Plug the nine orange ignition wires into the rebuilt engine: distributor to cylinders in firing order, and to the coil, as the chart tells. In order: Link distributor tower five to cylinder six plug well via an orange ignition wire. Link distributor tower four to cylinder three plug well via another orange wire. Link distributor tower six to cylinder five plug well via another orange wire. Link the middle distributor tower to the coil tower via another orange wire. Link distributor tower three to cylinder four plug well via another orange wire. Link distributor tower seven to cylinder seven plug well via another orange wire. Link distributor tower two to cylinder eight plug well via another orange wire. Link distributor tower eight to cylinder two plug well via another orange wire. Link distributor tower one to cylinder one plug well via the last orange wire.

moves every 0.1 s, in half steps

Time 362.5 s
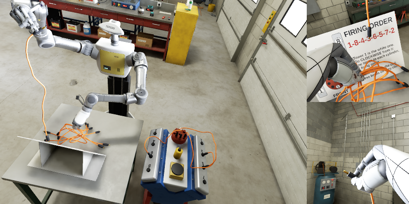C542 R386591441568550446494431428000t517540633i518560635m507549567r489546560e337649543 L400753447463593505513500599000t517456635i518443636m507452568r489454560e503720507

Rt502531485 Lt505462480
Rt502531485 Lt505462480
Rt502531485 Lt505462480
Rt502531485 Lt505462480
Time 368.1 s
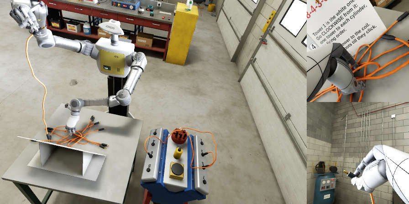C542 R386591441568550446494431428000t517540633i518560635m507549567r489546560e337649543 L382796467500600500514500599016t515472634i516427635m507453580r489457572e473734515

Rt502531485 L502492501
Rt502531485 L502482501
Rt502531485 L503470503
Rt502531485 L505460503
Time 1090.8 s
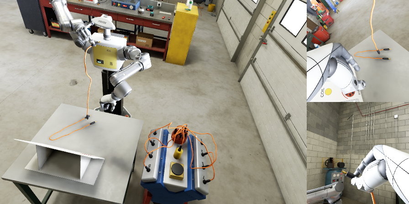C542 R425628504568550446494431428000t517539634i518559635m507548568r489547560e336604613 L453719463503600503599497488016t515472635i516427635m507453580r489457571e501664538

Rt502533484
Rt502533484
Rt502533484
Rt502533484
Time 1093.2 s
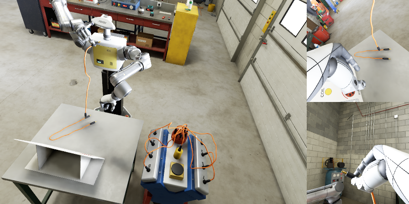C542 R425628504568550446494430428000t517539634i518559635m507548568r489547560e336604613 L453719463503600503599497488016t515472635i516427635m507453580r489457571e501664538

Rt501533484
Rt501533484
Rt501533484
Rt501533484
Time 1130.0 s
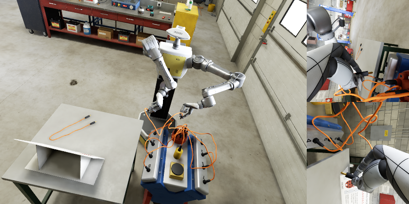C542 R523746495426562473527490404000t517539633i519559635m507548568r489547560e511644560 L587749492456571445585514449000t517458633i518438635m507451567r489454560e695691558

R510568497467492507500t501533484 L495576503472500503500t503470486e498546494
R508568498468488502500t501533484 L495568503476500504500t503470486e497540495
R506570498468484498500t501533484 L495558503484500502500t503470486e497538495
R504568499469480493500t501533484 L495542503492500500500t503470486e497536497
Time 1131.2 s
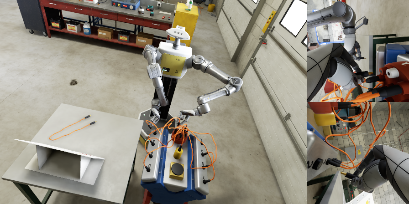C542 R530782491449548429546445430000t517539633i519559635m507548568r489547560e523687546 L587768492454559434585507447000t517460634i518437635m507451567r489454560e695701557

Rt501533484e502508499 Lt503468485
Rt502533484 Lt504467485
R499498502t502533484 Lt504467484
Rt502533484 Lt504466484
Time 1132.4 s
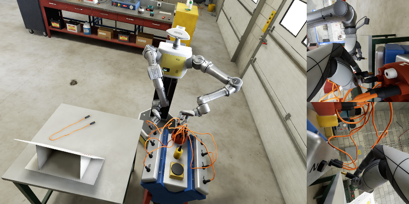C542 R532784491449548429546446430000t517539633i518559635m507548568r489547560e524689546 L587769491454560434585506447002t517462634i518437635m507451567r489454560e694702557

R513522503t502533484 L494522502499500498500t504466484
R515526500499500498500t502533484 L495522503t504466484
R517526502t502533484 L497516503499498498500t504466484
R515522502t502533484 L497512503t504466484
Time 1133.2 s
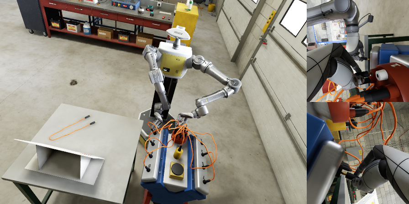C542 R537793490449548429546445430001t516537634i518560635m507548568r489547560e528698546 L586775491456560434585505448002t517462634i518437635m507451567r489454560e693704555

R502504499t502534484 L497500503t504466484
Rt502535484 Lt504466484
Rt502536484 Lt504466484
R499500502t503536484i507467482 Lt504466484
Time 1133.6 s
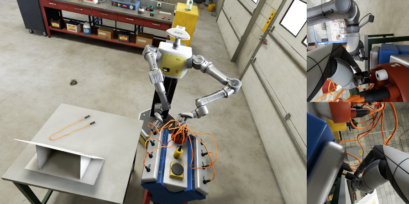C542 R538793490449548429546445430002t516536634i518559635m507548568r489547560e528698546 L586775491456560434585505448002t517462634i518437635m507451567r489454560e693705555

Rt503536484 Lt505466484
Rt503537483 Lt505466484
R500498500t503537483 Lt505466484
R502498499t503537483 L497502505t505466484
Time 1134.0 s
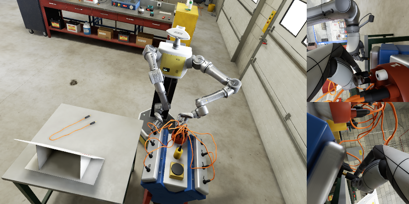C542 R538793490449548429546445430002t516536634i517560635m507548568r489547560e528698546 L586775491456560434585505448002t517462634i518437635m507451567r489454560e693705555

R506504500t503537483 L497508505t505466484
R508510500t503537483 L497514505t505466484
R510512499t503537483 L497518503t505466484
R510514499t503537483 L499516502t505465484
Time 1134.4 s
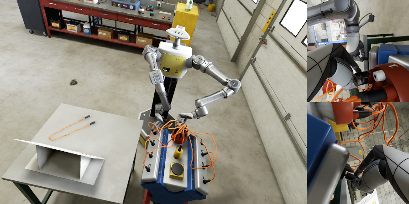C542 R539794490448548429546445430002t516535634i517560635m507548568r489547560e529700547 L586777491456560433585505448002t516462634i518437635m507451567r489454560e693706555

R510514499501498498500t503537483 L499518502t505465484i506532483
R510514499t503537483 L497520503t505465484
R510514497t503537483 L496522501t505465484
R508512498t503537483 L499522502t504464482
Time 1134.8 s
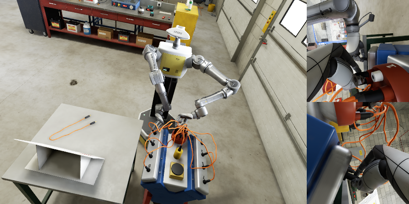C542 R540796490449548429546445430002t516536634i517560635m507548568r489547560e530701547 L586778491456559433585505448002t516462634i517437635m507451567r489454560e692708555

Rt505537483i507467481 Lt504464482
Rt505537483 L497514503t504464482
R504506499t505537483 L497510503t504464483
R500502500t505537483 L497504503t504464483
R496498501t505537483 L497498503t504464483e495496495
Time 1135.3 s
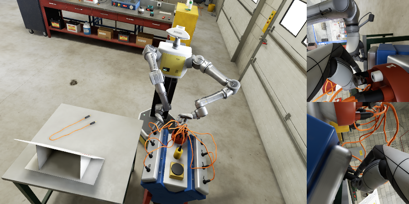C542 R540795490449548429546446430002t516536634i517560635m507548568r489547560e530701547 L586778491456560433585505448002t516462634i517437635m507451567r489454560e693708556

R496494501t505537483 L497494503t504464483e497492497
R496494501t505537483 Lt504464483e500498500
Rt505537483 Lt504464483
Rt505537483 Lt504464483
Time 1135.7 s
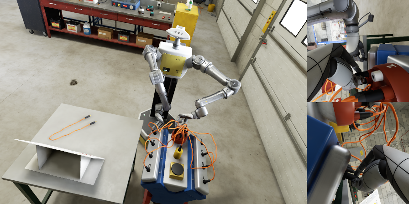C542 R540795490450549429546446430002t516535634i518559635m507548568r489547560e530700547 L586778491456560434585505448002t517462634i518437635m507451567r489454560e692706555

Rt505537483 Lt504464483
Rt505537483 Lt504464483
R499498502t505537483 Lt504464483
Rt505537483 Lt504464483
Rt505537483 Lt505464483
Rt505537483 Lt505464483
Rt505537483 Lt505464483
R497498503500500500500t502522493i503481492 Lt502479492i503519492
Rt500502499i500498499 Lt500498500i500502500
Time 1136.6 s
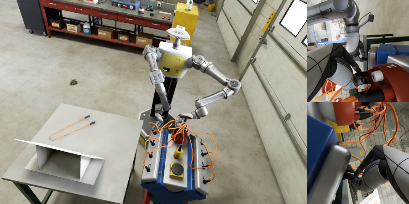C542 R540795490450549429546446430003t516535634i517560635m507548568r489547560e530700547 L586778491456560434585505448002t516462634i518437635m507451567r489454560e692706555

Rt500499500i500501500 Lt500501500i500499500
hold
Rt500500499i501500500 Lt500500499i500500499
R499498502i500500499 Li500499500
Rt499496499i499504499 Lt500503500i500496500
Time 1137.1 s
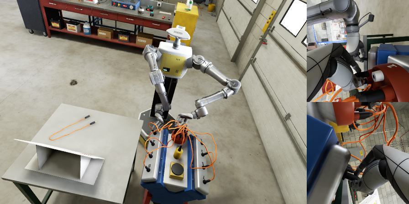C542 R539795490449549429546446430006t516533634i518562636m507549568r489547560e529700547 L586778491456560434585505448006t516465634i518435635m507451567r489454560e692706555

R499498502t499494500i498510499m500498504r500498505 Lt499508500i499491500m500501505r500502505
Rt499493500i499512500m500497505r500497507 Lt499509500i499493500m500501504r500503507
Rt499498501i499507501m500500506r500497507 Lt499505500i499496500m500501509r500503507
Rm500500504r500499506 Lt500501500m500501508r500501506
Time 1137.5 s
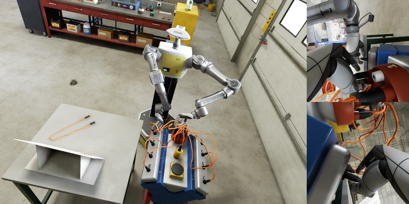C542 R539795490449549429546446430017t515527634i516573635m507546573r489544566e529700547 L586778491455560434585505448017t515473634i517427635m507452573r489457567e692706555

Rt500502500r500499504 Lt500499500r500500504
Rm500500502r500500503 Lt500499500r500499503
Rm500500502 Lt500499500m500500502
Rm500500502r500500501
R498496501m499500502
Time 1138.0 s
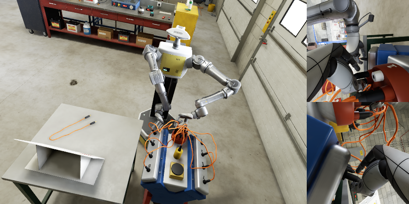C542 R539795490449549429546446430015t515529634i516573636m507546576r489544571e530700547 L586778491456560434585505448015t515472634i517427635m507453580r489456571e692706555

R499494504m499500502 L500496506
R503490512m500500502 L503494512
R509482518m500500503 L509490520
R513470528 L516482529
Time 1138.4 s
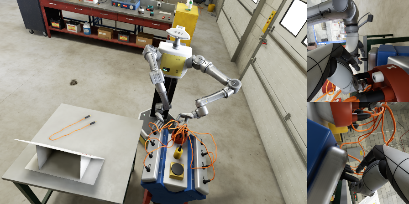C542 R540793492450549429546446430015t515529634i516573636m507546579r489543571e530698547 L587777493456560434585505448015t515471634i517427635m507453580r489456571e694705556

R512456532m500501502 L519468534
R508446531506500500500 L519450532
R500446525517500502500 L515434525
R497452519527500501500e470418504 L510422516e519456524
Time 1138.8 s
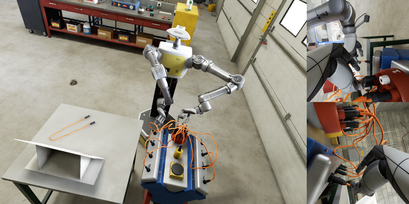C542 R542784498450552431547450427015t515529634i516573636m507547580r489543571e531686547 L592768499456560433585505448015t515471634i517427635m507453580r489456571e699696561

R496460516533498502500e441424503 L509416510e517460525
R493466514538498503500e434424507 L508412506e517466525
R493466514540498502500e446422514 L507410502501500498500e514468521
R496466516542496502500 L508412498505498497500e508466516
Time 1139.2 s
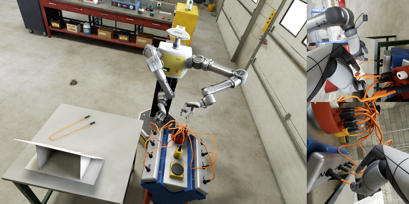C542 R541777501449567446549471418015t515529634i516573636m507547580r489543571e520670549 L594750500456561434585505448015t515471634i517427635m507453580r489456571e703686567

R498466515542496502500 L509420494513496495500e498462507
R497468513542498502500 L507432486520492491500
R495468512540498502500 L503440481528488487500
R495468512539498500500 L502444477531486486500
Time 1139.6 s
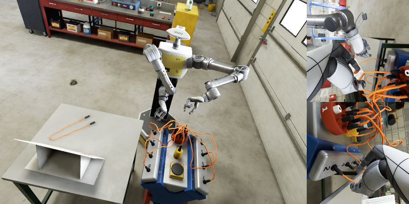C542 R541771505448578466551497414015t515529634i516573636m507547580r489543571e514655554 L597736497463571441588506453015t515471634i517427635m507453580r489456571e701677567

R494464516539498500500 L504446474531484486500
R495456522533498500500e476450527 L506450474531484486500
R496444532523498500500e455460526 L508456469533484483500
R493430543514500498500e446456533 L511464462533484483500
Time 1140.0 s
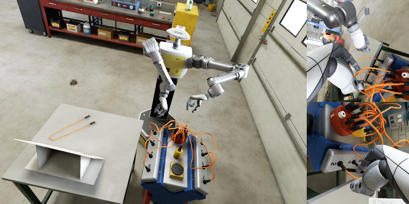C542 R541764509447583481553515416015t515529634i516573636m507547580r489543571e509644560 L599727492475585454593508463015t515471634i517427635m507453580r489456571e695671562

R488420551 L511472456531486484500
R487412553 L512478451531486486500
R489414554 L516480450533484483500e434488453
R491416554502500501500 L517480448533484483500e425488451
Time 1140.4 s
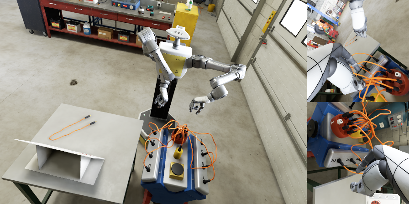C542 R539746520448584484553517417015t515529634i516573636m507547580r489543571e501631571 L603722482489597477597505476015t515471634i517427635m507453580r489456571e684668554

R489426546500494500500 L516480448531484484500
R489444530497486497500 L512482451529486484500
R491464513496478493500 L510486460525488485500
R492478500494470491500 L507490471518490489500
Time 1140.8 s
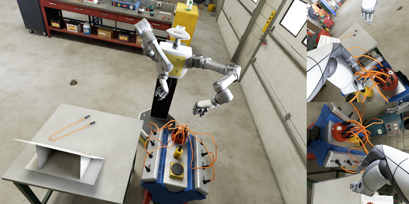C542 R538733526452585478562514423015t515529634i516573636m507547580r489543571e491623581 L607719473500600498599500486015t515471634i517427635m507453580r489456571e669668545

R493486496494466491500 L506494482511494493500
R493488496494466491500e442510517
R493488496493466489500e445512518
R495486495495464489500e447512518
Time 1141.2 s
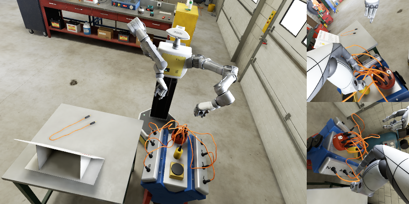C542 R537731524465586463580506440015t515529634i516573636m507547580r489543571e479624586 L608718471503600504599498489015t515471634i517427635m507453580r489456571e665668543

R494488493497464490500e466504519
R494490491497464490500e506482521
R495490489499464490500
R495484489501464489500e586448515
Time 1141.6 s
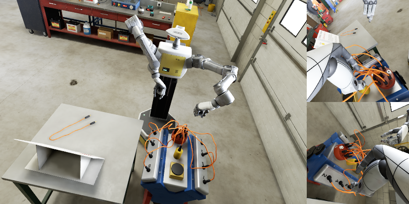C542 R537729522480587455592500460015t515529634i516573636m507547580r489543571e479621591 L608718471503600503599497489015t515471634i517427635m507453580r489456571e665668543

R495482487507468488500e571464504
R495484489515474488500e546486492
R492486486524486488500e531500486
R492486484528500489500e528504482
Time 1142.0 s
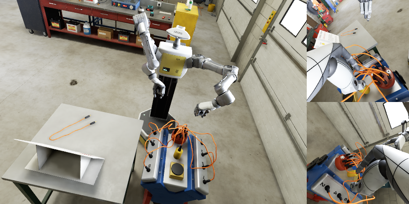C542 R537726518499592462598493481015t515529634i516573636m507547580r489543571e489616592 L608718471503600503599498489015t515471634i517427635m507453580r489456571e665668543

R494488485531512492500e526504481
R498486486529522492500e522504482
R501486489521522494500e517504485
Re510504489
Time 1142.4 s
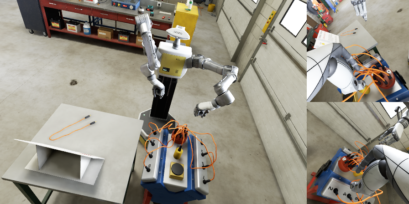C542 R536724516501598481595493468015t515529634i516573636m507547580r489543571e493616590 L608718471503600503599498489015t515471634i517427635m507453580r489456571e665668543

hold
hold
R497494497509512496500e506506490
R497490488519524493500e511508487
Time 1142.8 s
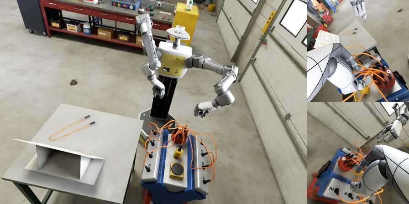C542 R536723515501599484593493464015t515529634i516573636m507547580r489543571e494616589 L608718471503600503599498489015t515471634i517427635m507453580r489456571e665668543

R496486485523528492500e513508486
R498486486521530493500e511506487
R497486488519530493500e507506488
R497488488519530493500e505506488
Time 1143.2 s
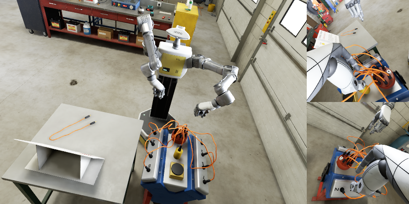C542 R536721512505600500583496444015t515529634i516573636m507547580r489543571e496616588 L608718470503600503599498489015t515471634i517427635m507453580r489456571e665668543

R495488489518530491500e505508488
R495488489516530492500e505508488
R496490493513522495500e504506491
R497492497508514498500e502506491
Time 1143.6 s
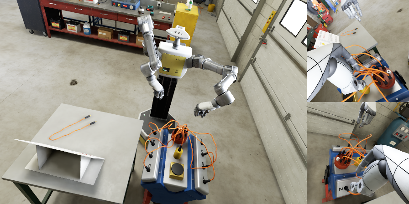C542 R536719510511599511570500429015t515529634i516573636m507547580r489543571e497616588 L608718471503600503599498489015t515471634i517427635m507453580r489456571e665668543

R498496501504508499500e502506491
R499498502
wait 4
L499498504
R499498502
hold
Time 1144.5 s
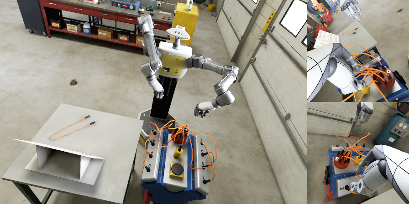C542 R536718510512599512568501426015t515529634i516573636m507547580r489543571e497616588 L608718471503600503599498489015t515471634i517427635m507453580r489456571e665668543

L499498504
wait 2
B501496500
B503490500
B506481501
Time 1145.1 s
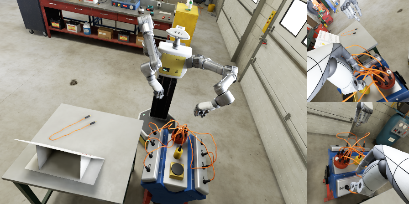C542 R535718509511599512568501426015t515529634i516573636m507547580r489543571e495616587 L607718471502600503599498489015t515471634i517427635m507453580r489456571e663668542

B508474500
B510466500
B512459500
B514453500
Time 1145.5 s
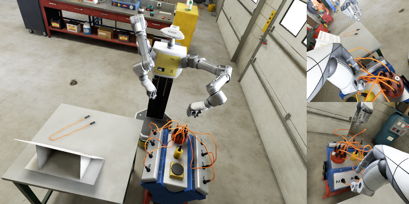C542 R520718507512599512568501426015t515529634i516573636m507547580r489543571e481617585 L593718468503600503599498489015t515471634i517427635m507453580r489456571e649668540

B515447500
B516442500
B518437501
B520434500
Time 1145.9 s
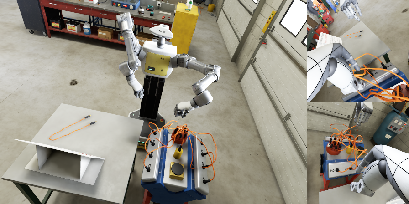C542 R496718503511599512568501427015t515529634i516573636m507547580r489543571e457616581 L569718465503600503599498489015t515471634i517427635m507453580r489456571e625668536

B520431500
B520429500
B521428500
B521429500
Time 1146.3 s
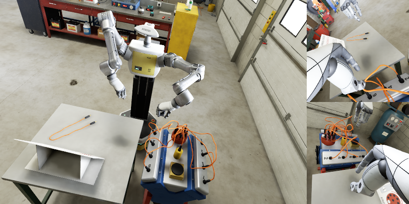C542 R466718498512599512568501427015t515529634i516573636m507547580r489543571e427616576 L538718460503600503599498489015t515471634i517427635m507453580r489456571e595668532

B521430500
B520431500
B519434500
B518437500
